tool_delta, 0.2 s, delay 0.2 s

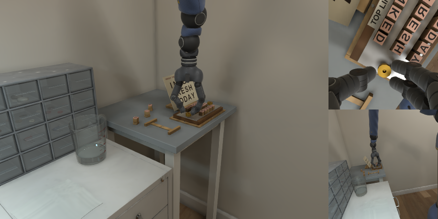R 94 351 915, 1 100 1, 98 -1 -22, 22, tips 0 -23 176, 15 22 178, -15 21 178. Base. Camera 409, 0 36 93, 100 1 0

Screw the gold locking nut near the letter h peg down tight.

R498501500500500404499t500500500i500500500m500500500 B500500500
